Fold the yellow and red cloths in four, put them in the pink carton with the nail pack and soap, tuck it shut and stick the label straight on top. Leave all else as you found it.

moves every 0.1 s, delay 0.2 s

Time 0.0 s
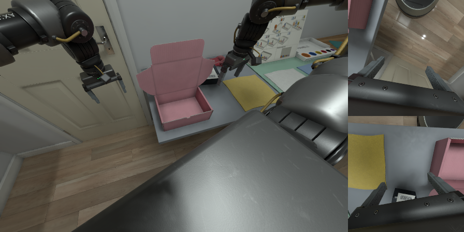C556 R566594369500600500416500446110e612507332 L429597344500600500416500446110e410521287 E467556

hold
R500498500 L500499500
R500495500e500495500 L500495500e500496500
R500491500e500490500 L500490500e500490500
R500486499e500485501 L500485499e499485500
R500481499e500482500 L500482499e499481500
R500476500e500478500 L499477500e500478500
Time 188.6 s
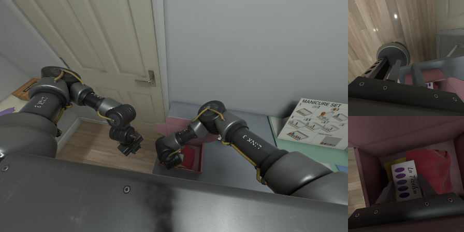C556 R502687304507593537598500481061e538591310 L448662302500600500562500579028e400570332 E508556

hold
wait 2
R500481497497501500500
R499460494494500501503e500467515
R500445492489499502500e502444522
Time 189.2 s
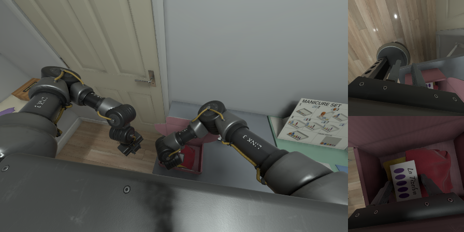C556 R502687304507593537598500481077e538591310 L448662302500600500562500579028e400570332 E508556

R501443490486496502500e510438523
R503442491489490501500e509434519
R504442493495483501500e506436513
R505443494498479500500e504438507
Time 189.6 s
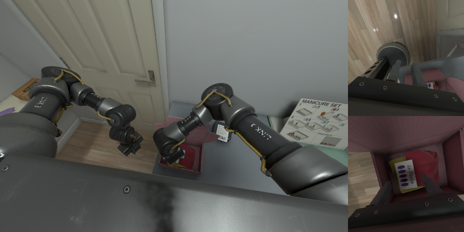C556 R502668301505597525598500482080e540573317 L448662302500600500562500578028e400571332 E508556

R505442495499478499500e505434503
R505441495500478499500e508433500
R505441495500478500500e515439497
R505442495499478500500e522445495
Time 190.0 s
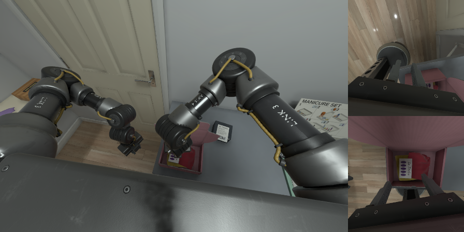C556 R503645298498598521600500508080e541547321 L448662302500600500562500579028e400571332 E508556

R506443498499477500500
R508449503500478500500
R510457510500478500500
R513466521500478500500
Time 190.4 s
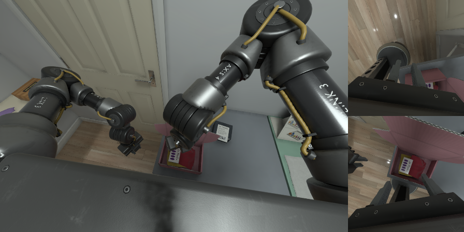C556 R505622297492598519593500538080e549524319 L448662302500600500562500579028e400571332 E508556

R515475530499478500500
R518485539499479500500
R521492547500479500500
R523496551500479500500
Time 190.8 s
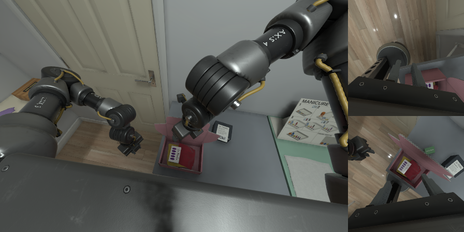C556 R510607304487598516577500564080e569515318 L448662302500600500562500579028e400571332 E508556

R523497553501478500500e540510494
R522499551501478500500e529507494
R521501549501478500500e522505495
R519508545500478500500
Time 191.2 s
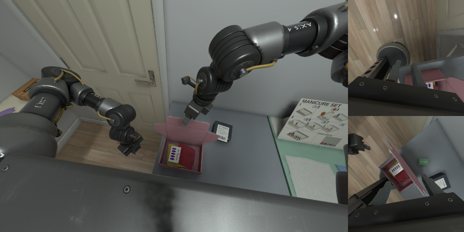C556 R519605323483598511555501584080e589520316 L448662302500600500562500579028e399571332 E508556

R517516538501478500500e507518503
R514528529501478500500e503525506
R511536521501479500500
R508546513500478500500
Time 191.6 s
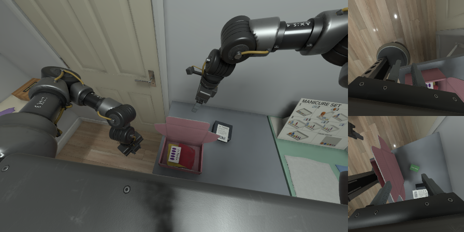C556 R527608342480598505527501596080e595524315 L448662302500600500562500579028e400570332 E508556

R505552507500478500500
R503557503501478500500
R503558502501479500500
R504558502501479500500
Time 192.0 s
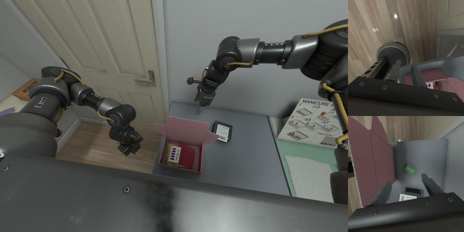C556 R530626348479598498497501600080e593536318 L448662302500600500562500579028e399571332 E508556

R504558502501478500500
R503558503501478500500
R503558503500478500500
R503558503500478500500
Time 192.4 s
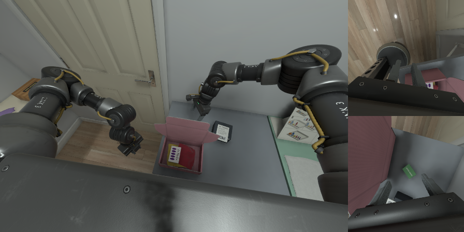C556 R532649349481598493467501595080e588550321 L448662302500600500562500579028e400570332 E508556

R503554502501480500500
R502534501501487500500
R501513500
hold
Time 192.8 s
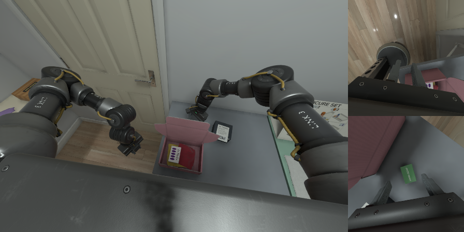C556 R533672350483598487441501580080e577565321 L448662302500600500562500579028e400571332 E508556

hold
R500499500
R499508501
R498524501
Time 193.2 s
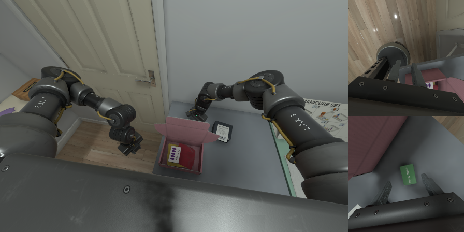C556 R533676350484598487437500578080e575568321 L448662302500600500562500578028e400571332 E508556

R497534500
R498533500
R498528501
R500525500
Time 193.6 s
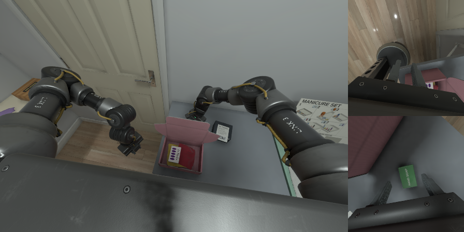C556 R533684350484598486437501578080e571574320 L448662302500600500562500579028e400571332 E508556

R500518500
R500510500
hold
R500500500
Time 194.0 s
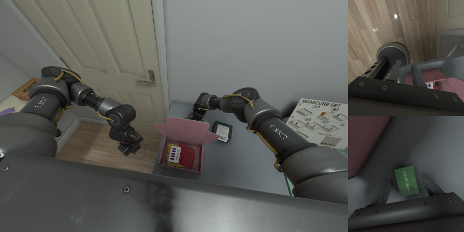C556 R532694351484598486437501578080e565583318 L448662302500600500562500579028e400570332 E508556

R500499499500500501460
R500499500500501501460
R500500500500501500460
R500500500
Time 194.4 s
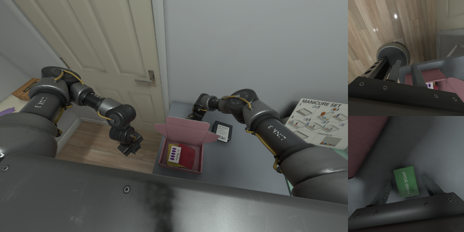C556 R532694351484598487437500578077e565583317 L448662302500600500562500578028e400571332 E508556

hold
hold
hold
hold
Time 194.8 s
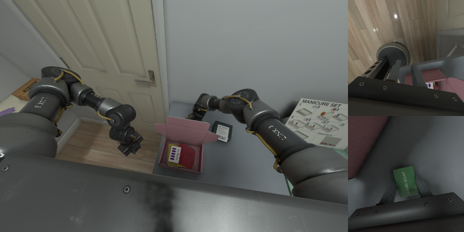C556 R532694351484598487438500578049e565583317 L448662302500600500562500579028e400571332 E508556

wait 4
R500477500
R500454500
R501438500500502500500
R501440497500505500500
R500438498500513500500
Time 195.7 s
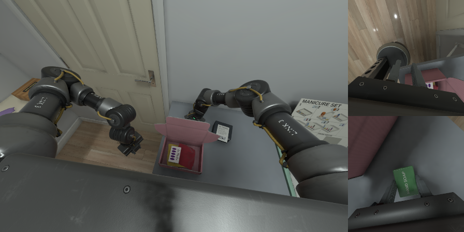C556 R532683351484598487438500578049e570576320 L448662302500600500562500578028e400570332 E508556

R499439497499520500500
R499439497499524500500
R500440497499525500500
R500440497500525500500
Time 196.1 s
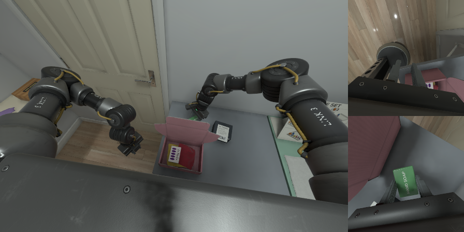C556 R532659350482598491455500589049e582558322 L448662302500600500562500579028e400571332 E508556

R499440496500525500500
R499440496500525500500
R499442496499525500500
R498444494499525499500
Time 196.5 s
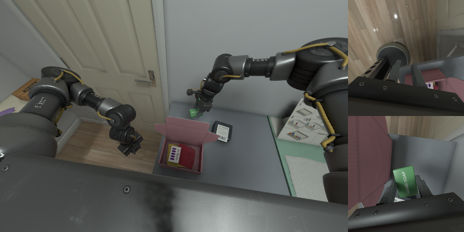C556 R532635349480598498489499599049e592544319 L448662302500600500562500579028e399571332 E508556

R497448491499525499500
R495456483500525500500e504471492
R493465475500525500500e504474492
R491476466499524500500
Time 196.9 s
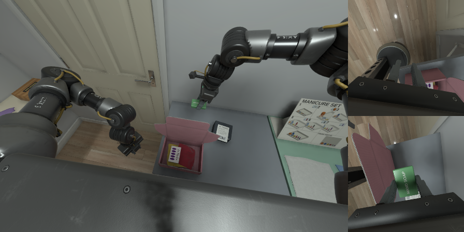C556 R531615346481598504519500598049e597531316 L448662302500600500562500579028e399571332 E508556

R489484458499524500500
R487493451499524500500
R485498447499524499500e476478501
R484500444499525500500e464472500
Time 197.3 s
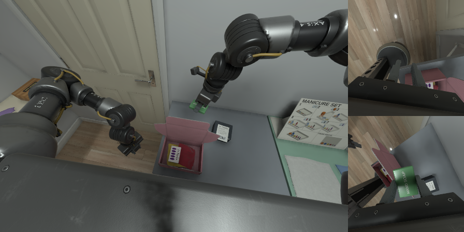C556 R527604331483598511555500584049e597523314 L448662302500600500562500579028e399570332 E508556

R484501444499525500500e457473501
R486506448499525500500
R488513455499525499500
R491522465499525500500
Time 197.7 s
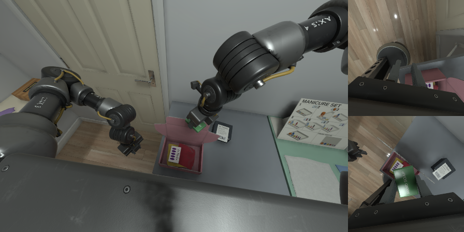C556 R521604309488598516580500560049e585514314 L448662302500600500562500578028e400571332 E508556

R494531475499525500500e448512506
R497541485499525500500e455523508
R500548493499525500500e462535509
R502554498499525500500e471547511
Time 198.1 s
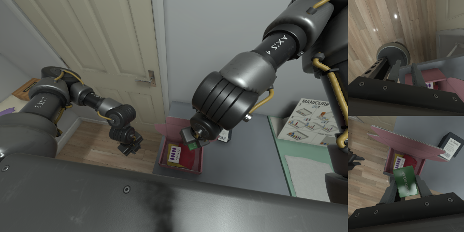C556 R518614296495598518596500529049e564514317 L448662302500600500562500579028e400570332 E508556

R503556501500525500500e479553511
R503557502500523500500e485555508
R503557503501520500500
R503558503501512500500
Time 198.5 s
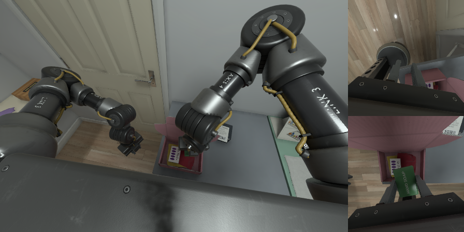C556 R518636296501598517600500495049e551531321 L448662302500600500562500578028e400571332 E508556

R504559504502505500500
R504558504503501500500e513565498
R504553504503500500500e514560494
R503546503503499500500
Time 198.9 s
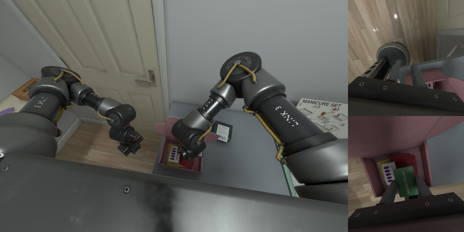C556 R520659297504598519598500480049e550554322 L448662302500600500562500579028e400570332 E508556

R502538503504499500500e507539491
R500535502504500499500e508540489
R500533502504500499500e512541487
R501521502e510527491
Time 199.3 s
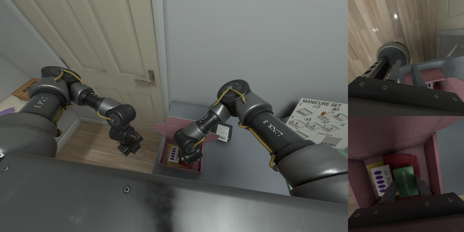C556 R520678298504597523598500480049e554575319 L448662302500600500562500578028e400570332 E508556

R501508501
hold
hold
hold
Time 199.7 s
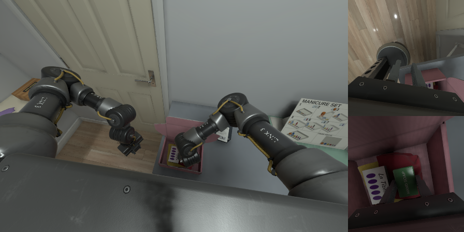C556 R520685299505597526598500480049e557587316 L448662302500600500562500579028e399570332 E508556

hold
hold
R501502500
R500505500
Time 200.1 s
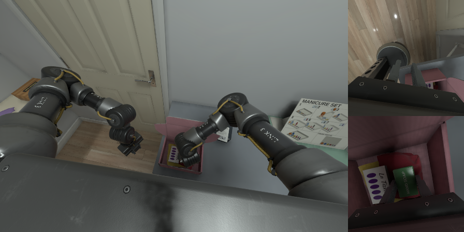C556 R520685299505597526598500481049e557586316 L448662302500600500562500579028e400570332 E508556

R500506499
R500506499
R500506499
R500506500
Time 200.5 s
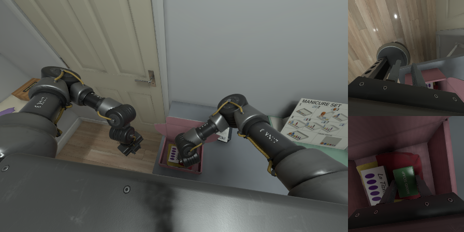C556 R520687299505597526598500481049e557588315 L448662302500600500562500579028e400570332 E508556

R500506500e505507497
R500499500e500500500
hold
hold
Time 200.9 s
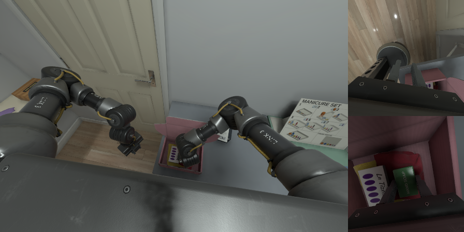C556 R520689299505597526598500481049e558590314 L448662302500600500562500578028e400571332 E508556

hold
hold
hold
R501501500500500500514
R500501500500500500513
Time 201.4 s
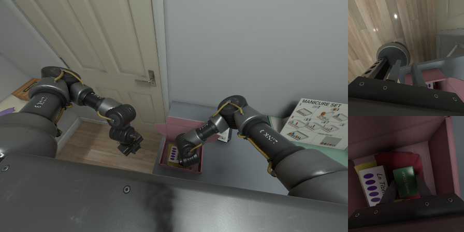C556 R520688299505597526598500481049e558589315 L448662302500600500562500579028e400570332 E508556

hold
R500500500
hold
hold
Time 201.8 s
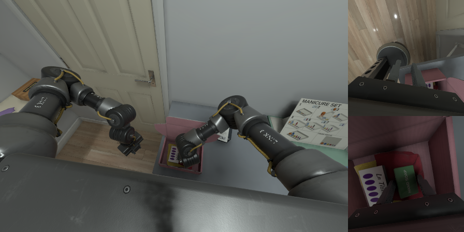C556 R520688299505597526598500481063e558589315 L448662302500600500562500579028e400570332 E508556

hold
hold
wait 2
R500479498497500501500
R500458496494500501500
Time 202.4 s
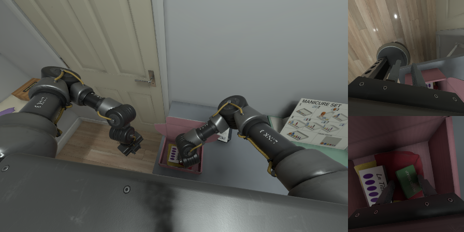C556 R520688299505597526598500481062e558589315 L448662302500600500562500579028e400570332 E508556

R504450494493500501500
R511457491493500501500e512462513
R525470488495500501500e516464511
R537482486497500500500e523474508
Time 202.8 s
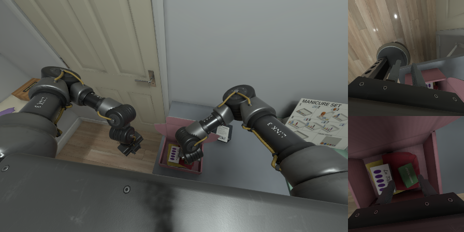C556 R521676298504598520598500480062e560580318 L448662302500600500562500578028e400570332 E508556

R548490484498500500500e535486503
R552493485498500500468
R553495487497498500500
R552495489496495500500
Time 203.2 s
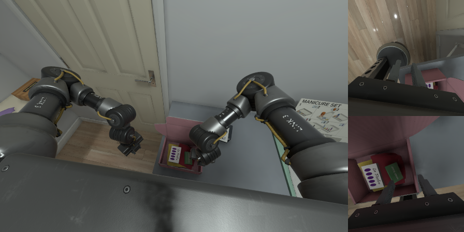C556 R537666292503599515598500480062e569569321 L448662302500600500562500579028e400571332 E508556

R551494491495493501500e584497476
R553493492495491501500e592498463
R554492493495491500500e590494456
R555492493495491500500e581488449
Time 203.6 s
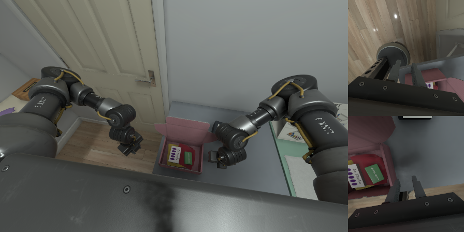C556 R558664287501600509599500488030e597568316 L448662302500600500562500579028e400570332 E508556

R553492494494491500500e574489442
R549492494495492501500e564490438
R532495496497495500500e537494460
R514498498
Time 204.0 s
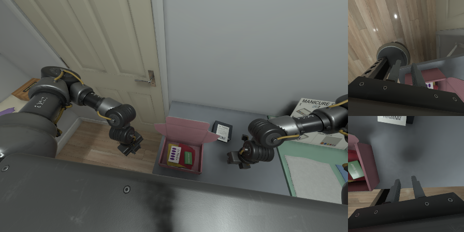C556 R579661285500600502600500500030e630564296 L448662302500600500562500579028e399570332 E508556

hold
hold
hold
hold
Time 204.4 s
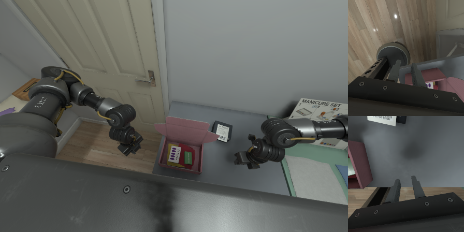C556 R585660284500600500600500503030e640563286 L448662302500600500562500579028e399570332 E508556

hold
R501500499
hold
hold
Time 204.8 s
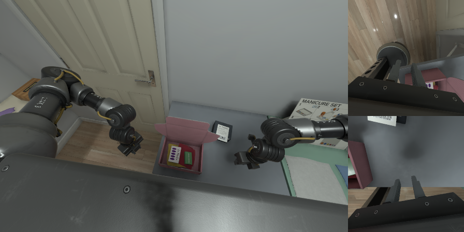C556 R585660284500600500600500503030e639563286 L448662302500600500562500579028e399571332 E508556

hold
hold
hold
R500496500e501496499 L500495500e500495500
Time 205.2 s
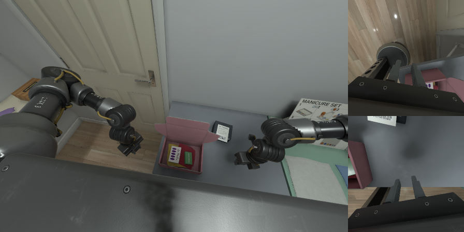C556 R585660284500600500600500503030e640563286 L448662302500600500562500579028e400570332 E508556

R500489501e501490499 L500489500e500489500
R500486500e501486499 L500486500e500487500
R500490499 L500491499e500491500
hold
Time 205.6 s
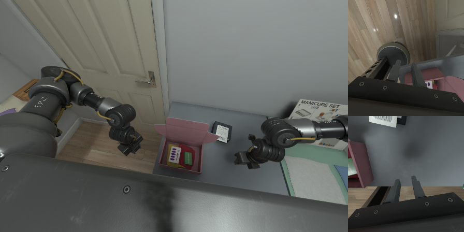C556 R585660284500600500600500503030e640564285 L448662302500600500562500579028e399571332 E508556

R500500500
hold
hold
hold
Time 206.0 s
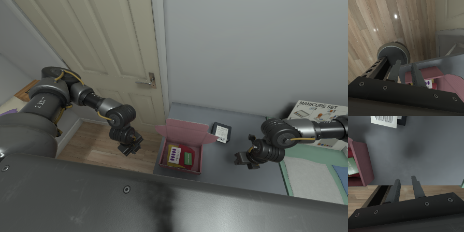C556 R585660284500600500600500503030e640563286 L448662302500600500562500579028e400571332 E508556

B499500500
B492500499
B480500497
B467500495
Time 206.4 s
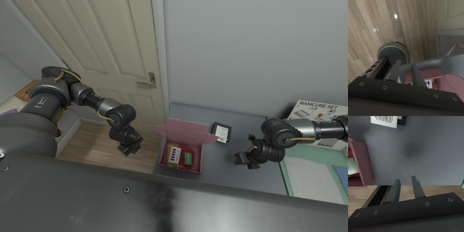C556 R585660284500600500600500503030e640563286 L448662302500600500562500579028e400571332 E508556

B456500493
B446500491
B440501490
B435501490
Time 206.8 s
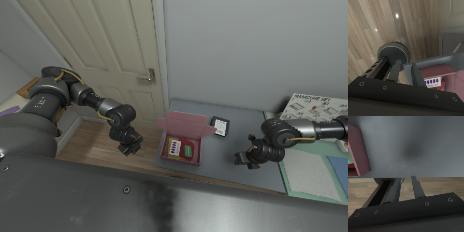C556 R585660284500600500600500503030e640563288 L448662302500600500562500579028e400570334 E508556

B435501491
B438500492
B444500492
B452500492
